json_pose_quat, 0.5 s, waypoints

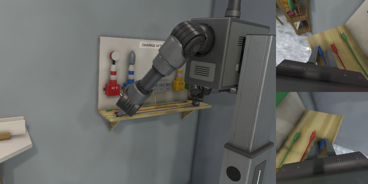R 488 -451 16, 31 -63 -71, -90 -43 0, 25. L 568 191 19, 45 48 -75, 73 -68 0, 27. Base. Camera -493 957 446, 75 -63 -22, -63 -77 6
{"right": {"position": [0.488, -0.451, 0.016], "rotation": [0.201, 0.782, -0.493, 0.323], "gripper": 0.025}, "left": {"position": [0.568, 0.191, 0.019], "rotation": [0.141, -0.857, -0.373, -0.325], "gripper": 0.027}, "base": [0.000, 0.000, 0.000]}

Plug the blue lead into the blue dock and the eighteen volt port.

{"right": {"position": [0.489, -0.451, 0.016], "gripper": 0.000}, "left": {"position": [0.570, 0.191, 0.016], "rotation": [0.140, -0.859, -0.374, -0.321], "gripper": 0.000}}
